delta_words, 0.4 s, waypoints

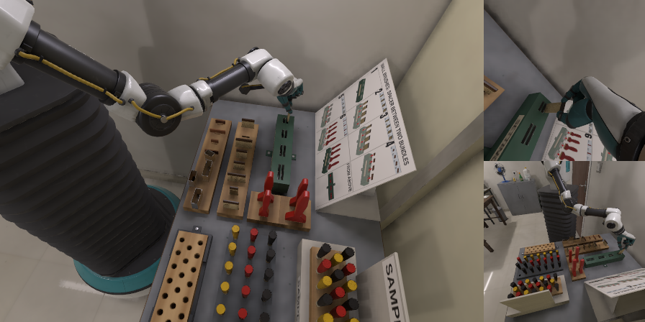R 179 610 665, 38 92 -4, 17 -2 99, 9, tips 14 31 124, 16 65 125, 7 45 62, -10 43 56, -22 42 51. Base. Camera 704, 2 81 58, 100 -3 0

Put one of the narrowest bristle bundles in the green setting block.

R left 1 down 12 near 1 tipaway 1 close 9t503521492i503479492m500500500r500500500l501500500 B500500500
